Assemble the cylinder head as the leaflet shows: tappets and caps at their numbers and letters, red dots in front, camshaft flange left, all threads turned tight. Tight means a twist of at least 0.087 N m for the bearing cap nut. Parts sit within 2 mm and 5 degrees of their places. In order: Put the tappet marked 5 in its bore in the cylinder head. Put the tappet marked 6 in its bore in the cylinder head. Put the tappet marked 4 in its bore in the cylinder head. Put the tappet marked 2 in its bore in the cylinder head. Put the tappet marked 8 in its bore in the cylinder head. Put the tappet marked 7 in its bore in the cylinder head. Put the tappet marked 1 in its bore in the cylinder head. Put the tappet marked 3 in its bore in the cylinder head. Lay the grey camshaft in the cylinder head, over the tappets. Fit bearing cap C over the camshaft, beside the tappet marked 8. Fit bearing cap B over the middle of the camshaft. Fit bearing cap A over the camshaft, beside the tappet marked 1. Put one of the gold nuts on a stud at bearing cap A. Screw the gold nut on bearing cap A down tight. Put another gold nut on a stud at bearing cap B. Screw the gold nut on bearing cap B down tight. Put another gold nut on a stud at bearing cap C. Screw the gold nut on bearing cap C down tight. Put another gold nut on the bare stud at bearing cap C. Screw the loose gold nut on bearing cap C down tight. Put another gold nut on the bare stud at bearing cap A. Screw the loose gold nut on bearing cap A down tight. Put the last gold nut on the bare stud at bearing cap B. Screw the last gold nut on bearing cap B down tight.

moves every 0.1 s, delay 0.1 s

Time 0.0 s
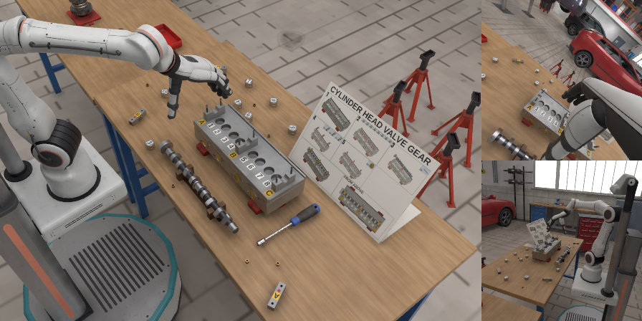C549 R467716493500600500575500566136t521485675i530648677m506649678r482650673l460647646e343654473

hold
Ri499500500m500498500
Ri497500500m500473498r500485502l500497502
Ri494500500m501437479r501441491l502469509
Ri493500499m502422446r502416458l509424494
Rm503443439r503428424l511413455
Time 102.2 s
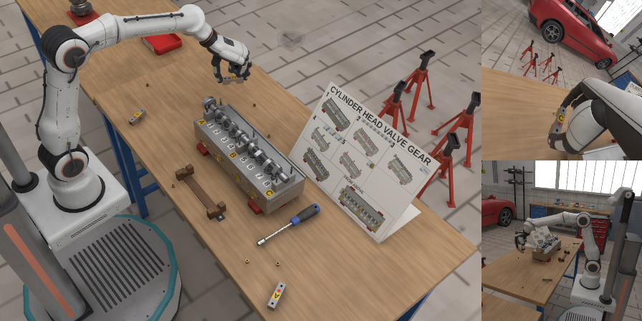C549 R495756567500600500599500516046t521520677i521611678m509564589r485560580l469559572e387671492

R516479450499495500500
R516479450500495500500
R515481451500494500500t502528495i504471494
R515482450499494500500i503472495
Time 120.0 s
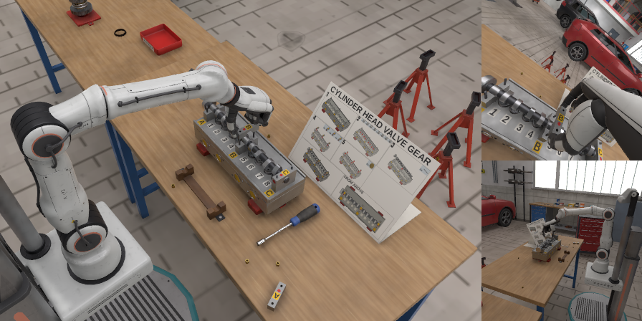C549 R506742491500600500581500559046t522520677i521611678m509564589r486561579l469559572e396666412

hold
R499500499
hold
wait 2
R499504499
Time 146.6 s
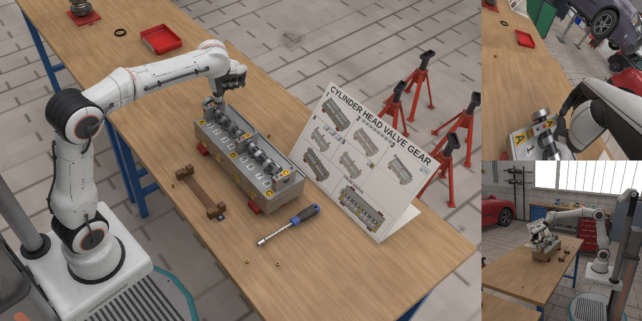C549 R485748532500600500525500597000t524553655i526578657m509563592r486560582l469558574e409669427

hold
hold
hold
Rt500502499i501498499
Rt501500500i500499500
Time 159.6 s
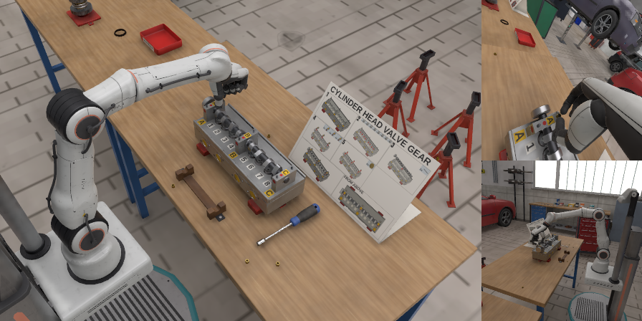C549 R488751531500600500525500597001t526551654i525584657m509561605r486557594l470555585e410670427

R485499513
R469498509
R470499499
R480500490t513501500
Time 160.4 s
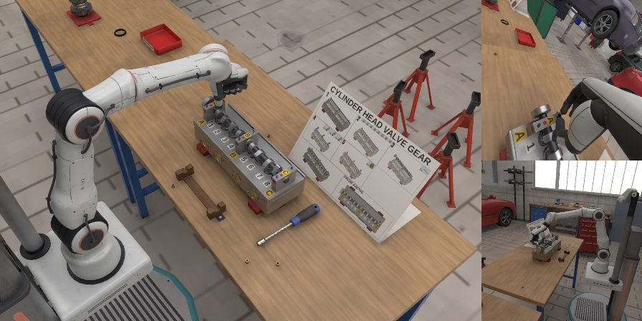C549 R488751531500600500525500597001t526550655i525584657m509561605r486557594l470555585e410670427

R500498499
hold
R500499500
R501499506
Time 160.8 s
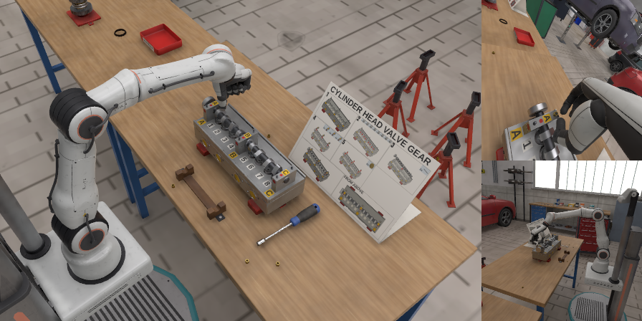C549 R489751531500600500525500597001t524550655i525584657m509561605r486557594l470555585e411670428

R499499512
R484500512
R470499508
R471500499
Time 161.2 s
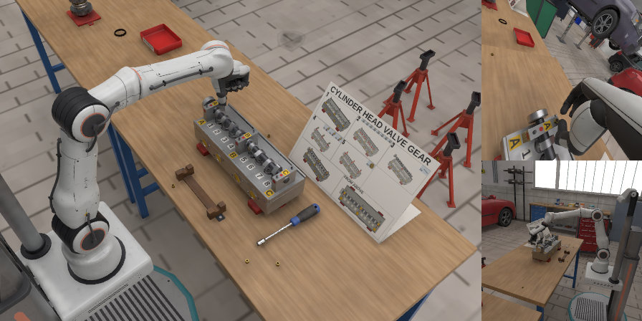C549 R486751535501600500525500597002t516549654i525584657m509561605r486557594l470555585e412670429

R481501490t513501500
R501500487t518499501
R525499490t509501499
R526501500t501500500
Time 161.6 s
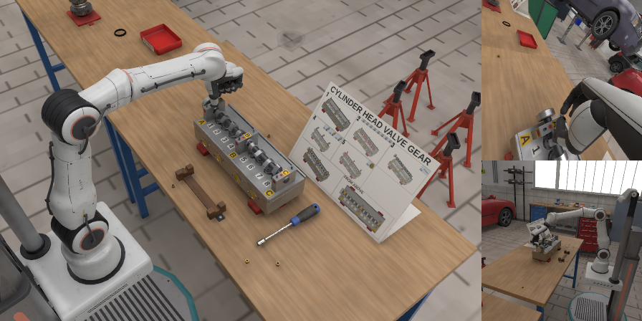C549 R484750532501600500524500597002t526550655i525584657m509561605r486557594l470555585e408669426

R509501510t498500500
R485499512
R469498509
R471499499
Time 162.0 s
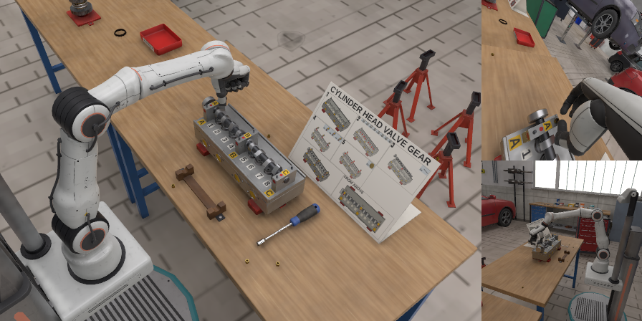C549 R486751535501600500525500597003t516548655i525584657m509561605r486557594l470555585e412671429

R481500490t513503500
R506501488t511505499
R529500489t502501500
R526500499t499500500
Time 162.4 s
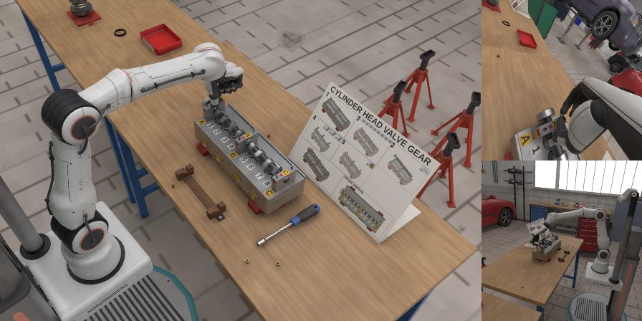C549 R484751532501600500525500597001t526551655i525584657m509561605r486557594l470555585e408669426

R508499510t498499500
R484499513
R469499509
R471499499
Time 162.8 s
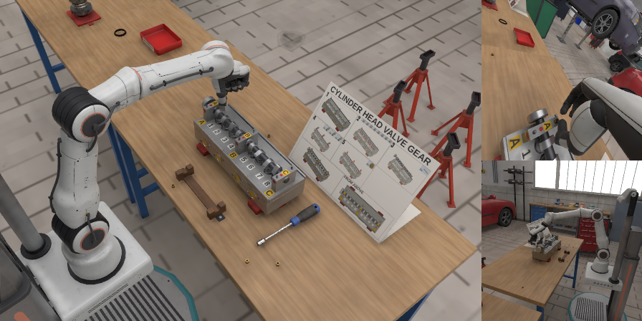C549 R486751535501600500525500597002t516549654i525584657m509561605r486557594l470555585e412671429

R481500490t510501500
R501500487t515502500
R526499489t506501500
R520501495t502500500
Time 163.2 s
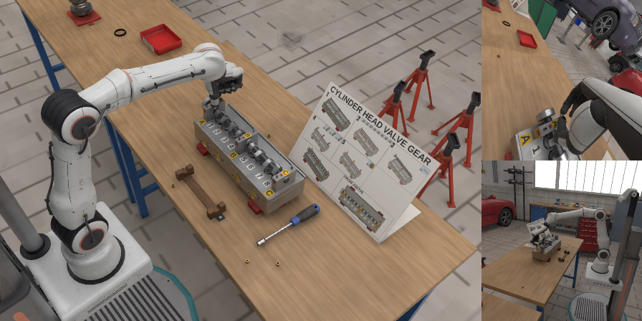C549 R484751532501600500525500597001t523550654i525584657m509561605r486557594l470555585e408669426

R500501501
R491500503
R492500501
R496500500
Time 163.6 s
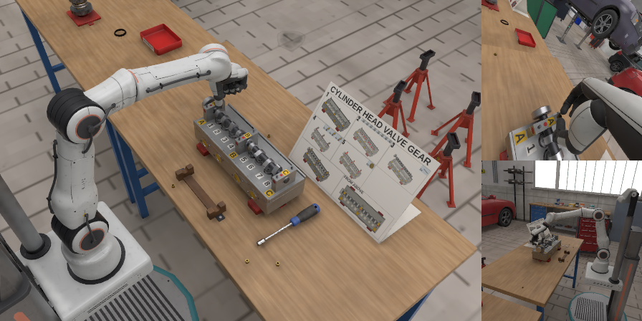C549 R486751532500600500525500597001t525550654i525584657m509561605r486557594l470555585e410670427

hold
hold
Rt500505500i501495500
hold
Rt500499500
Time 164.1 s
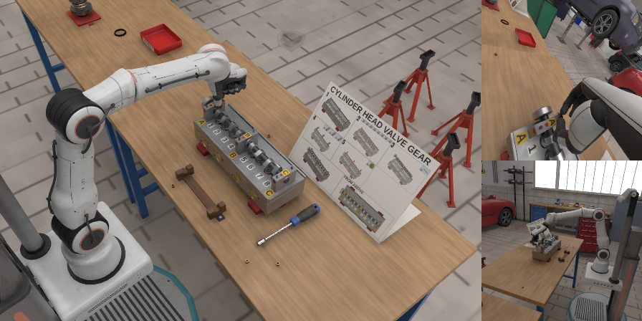C549 R485752532500600500525500597000t525551655i526581657m509561605r486557594l470555585e410670427

Rt500500499i499500500
Rt501505497i501495497m500500498r500500498l500500499
Rt501512495i501490495m500500495r500500496l501500496
hold
Rm500500495r500500496l501501496
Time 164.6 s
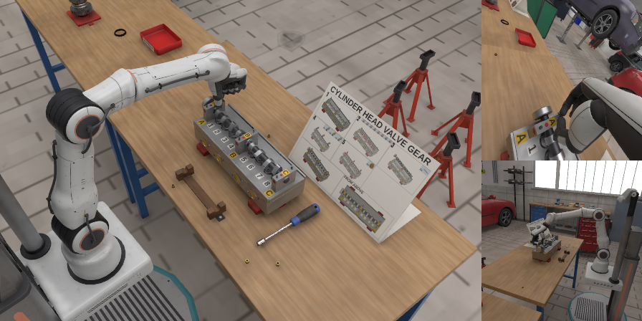C549 R485751532500600500525500597000t524553654i526578656m509562602r486557591l470556582e410670427

Rt502510496i502491495m500500495r500500496l501501496
Rt502511496i502490495r499500496
Rt502511495m500500496r499501496l500501497
Rt502512495i502489494m500500496r500501496l500501497
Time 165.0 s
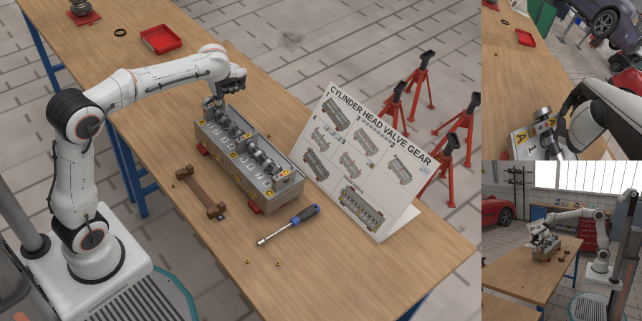C549 R485751532500600500525500597000t524553654i526578656m509562596r486557586l470557578e410670427

Rt502513494i502488493m500500496r500501496l500501497
R499501499500504500500t502515493i503486492m500500496r500501496l500501497
R499501499500511500500m500501497l500501497
R499501499500517500500r499502498l500501498
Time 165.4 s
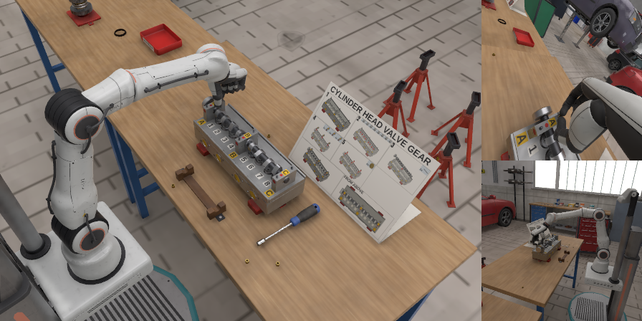C549 R485751532500600500529500596000t524553654i527578656m509562591r486558581l469558574e409669427

R499502499500518500500m500502498l500501499
R499502499500518500500
R499502499500518499500t504515493r500502499
R499502499499518499500
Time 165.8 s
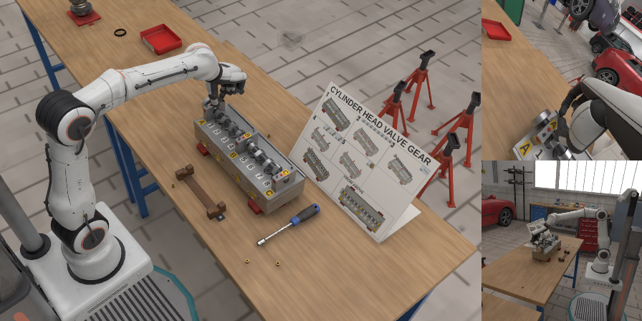C549 R485751532499600501554500584000t522553654i528579657m509564589r486560580l469559572e405668425

R499502499499518500500
R498502499499519500500
R498502499499519499500
R499502499499518499500
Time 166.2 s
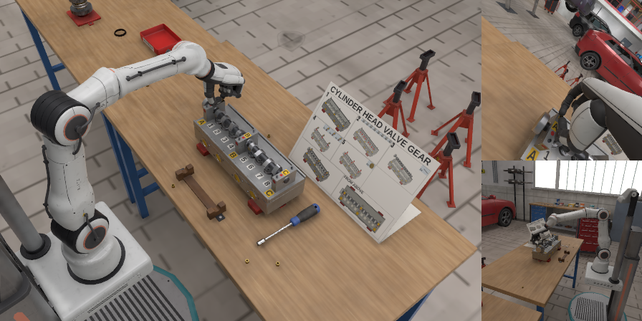C549 R485751531499600501575500566000t521554654i528578657m509564589r486561579l469559572e403668424

R499502499500518500500
R499502500500518500500
R498502500499518500500
R498502500499518500500t508515493
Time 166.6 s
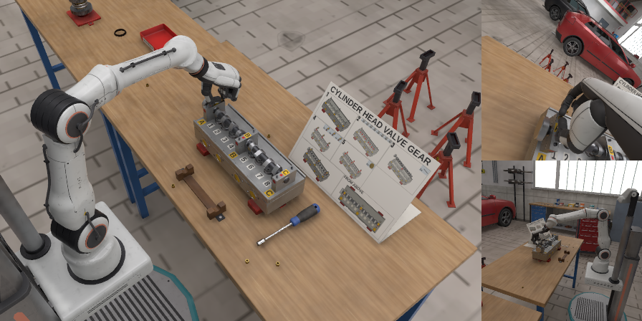C549 R485751531499600501590500543000t521554654i528578656m509564589r486561579l469559572e402668426

R498502500499519499500
R498502500499519499500
R499502500499518500500
R499502500499518500500
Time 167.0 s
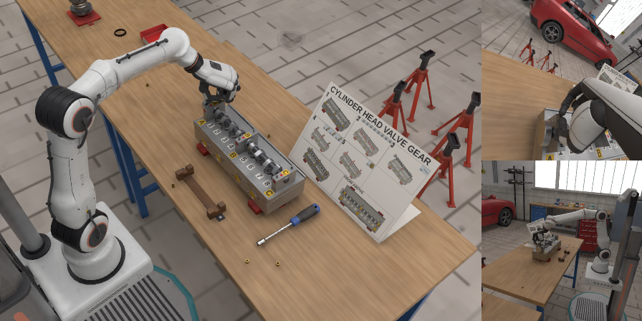C549 R484751531500600501599499516000t522554654i528578657m509564589r486561579l469559572e403669430

R499502500499519500500
R498502500499514500500
R499502500499507501500
hold
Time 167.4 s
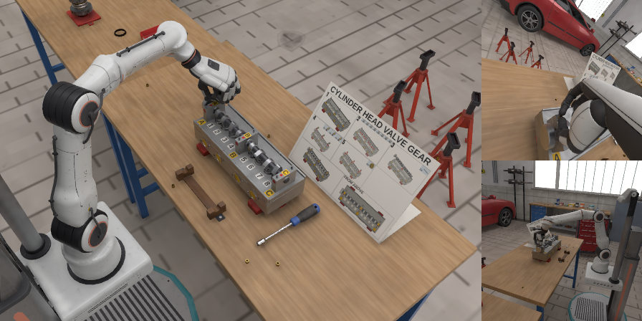C549 R484751531501600501600499494000t522554654i528578657m509564589r486561579l469559572e405671436

Rt509515492
hold
Rt504508497i500493496
R499501500t499500500i500499500
Rt499499500i500501500
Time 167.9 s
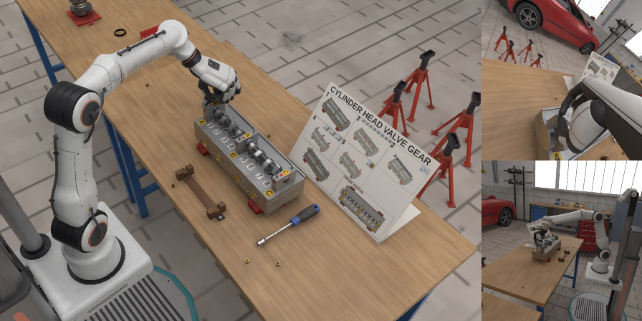C549 R484751531500600501600500493000t523554654i528579657m509564589r486561579l469559572e405671436

Rt499498500i500502500
R499499499t500497500i500503500
R500497499t500497500i500503500
R501492499t501495500i499507500m500499506r500497504l501497503
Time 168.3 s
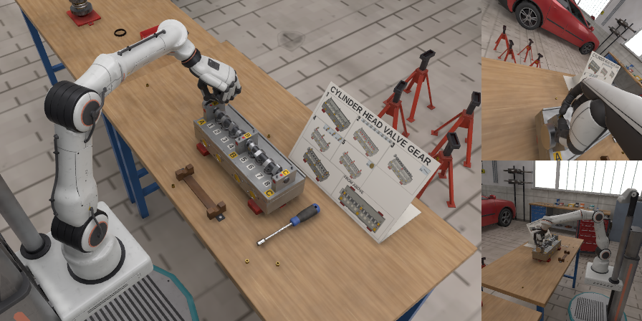C549 R484751531500600500600500493000t521551654i528581657m509564589r486561579l469559572e405671437

R503485498t502496500i498505499m500499508r500496505l500498504
R512482496500499500500i498503500m499499508r500497509l501497508
R527486494500497500500m499500509r500499506l500500505
R539495492500496500500t501500500i499500500m500499508l501499503
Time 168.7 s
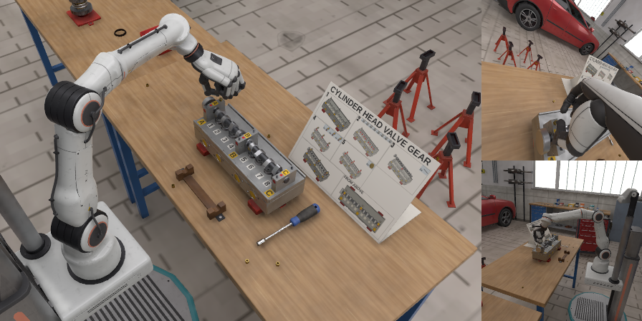C549 R488745531500600500600500494006t523547654i526587657m509563597r486557587l469556578e406671436

R546506491500496500500m500498505r500500503l501500502
R546517491501496500500m500500503r500500503l501500502
R545524491501496499500m500500502r500500503l501500502
R543529491501497498500r500500503l500500503
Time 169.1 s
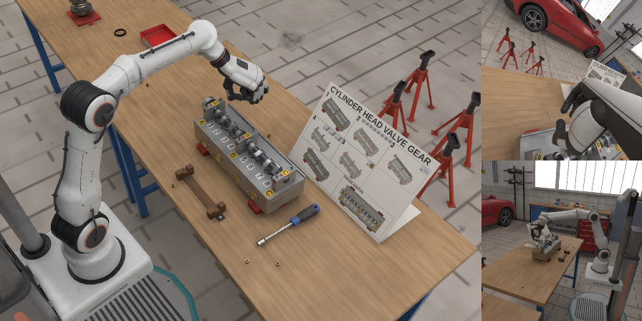C549 R507750528498600500600502500006t524547654i525587656m509561604r486557591l470556582e413674439

R541531491501497499500
R532536493501497499500r500500502
R520544495l501499501
R509548497501499498500
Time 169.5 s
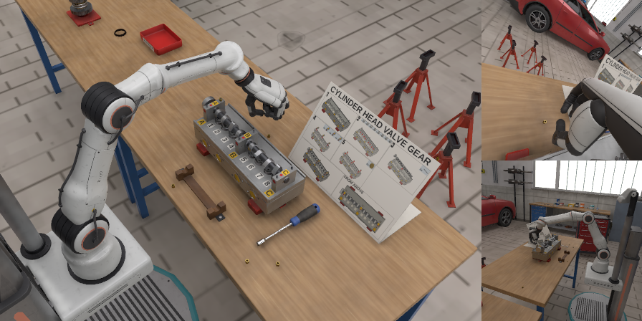C549 R524765525498600499600502505006t524547654i525587657m509561605r486557594l469556584e423678443

R503547498
R499541499
R498530500
R498518500
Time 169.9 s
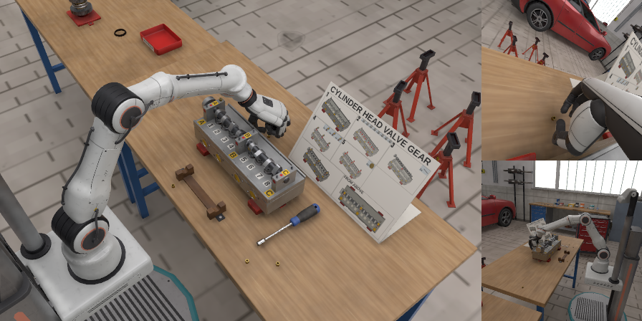C549 R525785524499600500600501506006t524547654i525587657m509561605r486557594l470555585e427682447

hold
hold
R500499499
hold
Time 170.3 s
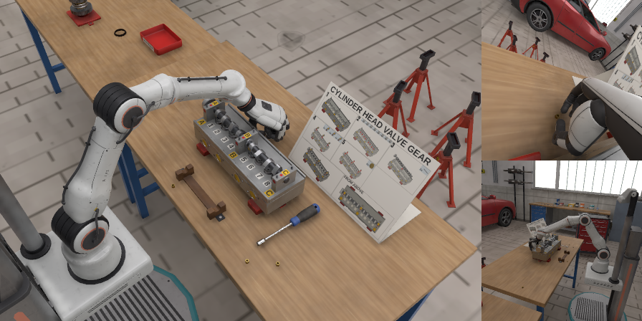C549 R525788524500600500600500506006t524547654i525587657m509561605r486557594l470555585e428683448

hold
R500501500500502500500
R501502501500505500500
R501503503500506500500
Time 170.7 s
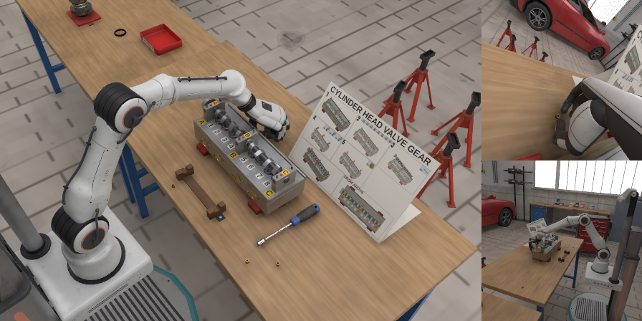C549 R526788525500600500600500503006t524547654i525587657m509561605r486557594l470555585e428683448

R501504503500505500500
R500506502500504500500
R500506501500503500500
R500504500
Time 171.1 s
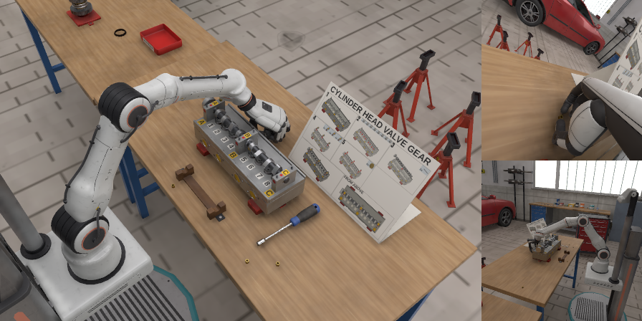C549 R526791526500600500600500496005t524547654i525587656m509561605r486557594l470555585e429685451

hold
hold
R499497499i499501502
R499493499t500502500i500499501
R499493499t500504501i500496501
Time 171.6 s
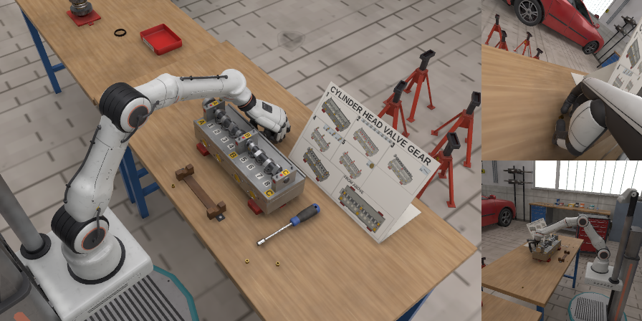C549 R526791526500600500600500495005t524547654i525586656m509561605r486557594l470555585e429686452

Ri501494500
Rt500504500i500495500
Rt500503500i501494500
Rt500503500i501494500
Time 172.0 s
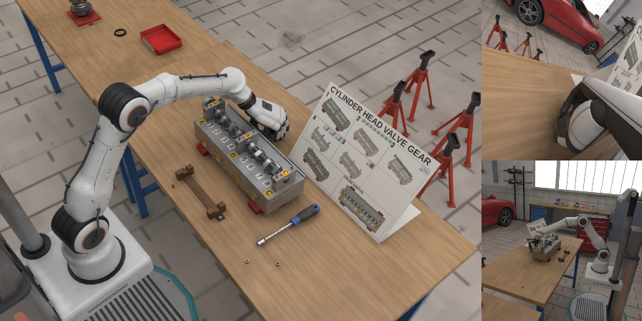C549 R526789526500600500600500495000t524551655i526582657m509561605r486557594l470555585e429685451

Rt500503500i501494500
Rt500504500i500495500
Rt501501498i500498498r500500499
Rt501504497i501496497m500500496r500500496l500501497
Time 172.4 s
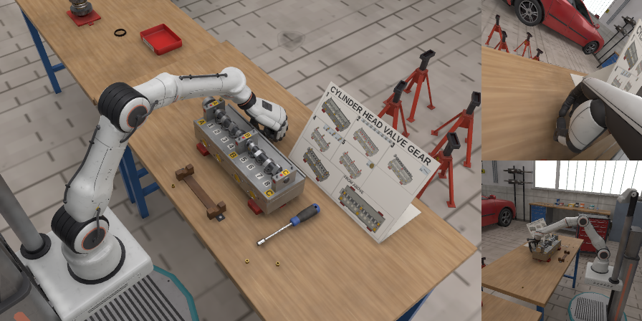C549 R526789526500600500600500495000t524553656i526577658m509561605r486557594l470555585e429685451

Rm500499495l501500496
Rt501505498i501495498r500500496l501501496
Rm500500495r500500496l501501496
hold
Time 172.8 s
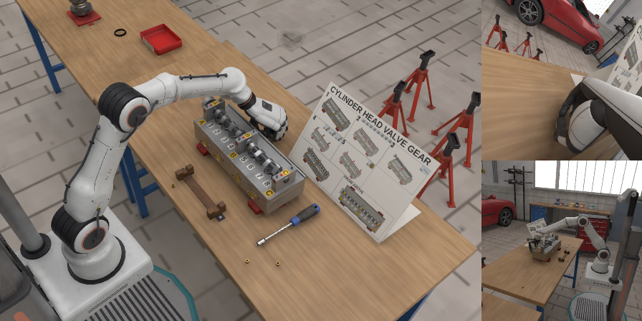C549 R526789526500600500600500495000t524552655i527577657m509561601r486557590l470556581e429685451

Rm500500495r500501496l500501497
Rm500500496r500501496l500501497
R500496499
R500493499m500501497r499501497l500501497
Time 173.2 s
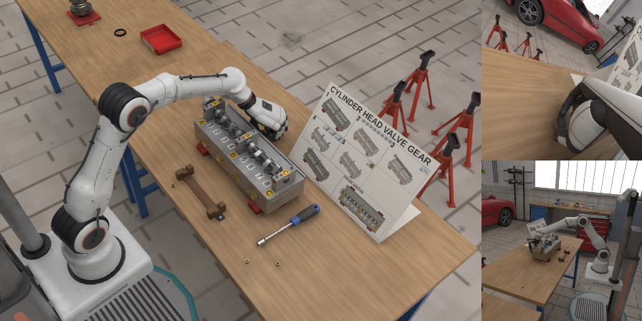C549 R526789526500600500600500495000t524552655i527577657m509561595r486558585l470557577e429685451

R500491500
R500489500m500502498r499502498
R500482499
R500473499
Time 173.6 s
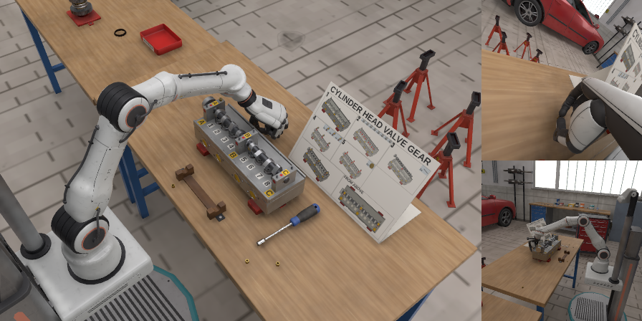C549 R526786526500600500600500495000t524552655i527577658m509562592r486559582l469558574e429685451

R499463498500498500500
R498456496500495500500
R497460492500490500500
R495470489500485500500
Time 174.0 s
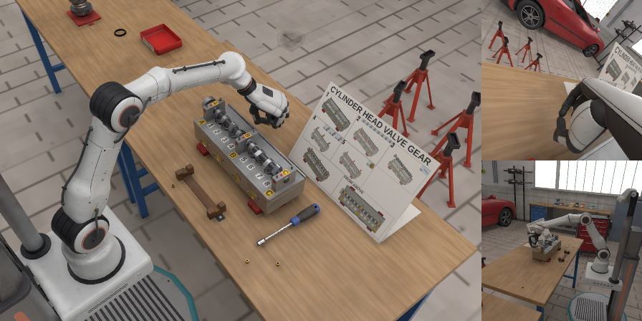C549 R526771526500600500600500499000t524552655i527577658m509563592r486560582l469558574e425681446

R495477488500482500500
R495481488501482501500
R495483487501483501500
R495485487500483500500
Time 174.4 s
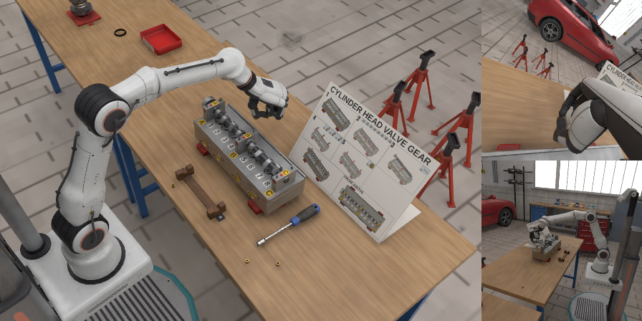C549 R524760521500600500597500524000t524552655i527577658m509563592r486560582l469558574e420675437

R495486487500482500500
R494486487501482501500
R495485487501482501500
R495486487501482501500
